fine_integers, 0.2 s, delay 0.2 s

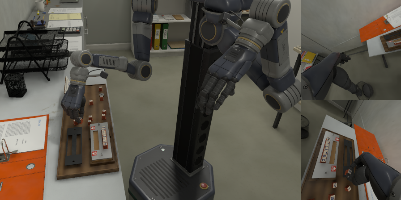R 501 -60 823, -7 -6 -100, 78 62 -9, 2, tips 15 34 124, 16 58 126, 6 44 66, -10 41 59, -21 41 53. L 322 430 1111, 0 0 -100, -100 0 0, 96, tips 15 12 123, 21 -106 124, 4 -106 125, -13 -107 122, -28 -104 102. Base. Camera 810 773 1461, -53 -66 -54, -79 61 4
50107,-6049,82320,-13513,-27886,1336,222,1462,3407,12404,1572,5847,12555,644,4412,6634,-980,4096,5914,-2137,4061,5344,32155,42993,111113,22192,-22183,-4,9600,1502,1200,12308,2111,-10567,12423,399,-10621,12530,-1255,-10690,12154,-2815,-10437,10222,0,0,0

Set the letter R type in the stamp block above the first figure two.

48399,-1921,82407,-21451,-21445,1580,0,1662,4108,12304,1664,5198,12362,635,4403,6610,-981,4196,5914,-2068,4048,5392,32161,42993,111111,22187,-22177,4,9600,1502,1200,12308,2111,-10567,12423,399,-10621,12530,-1255,-10690,12154,-2815,-10437,10222,2,1,-1
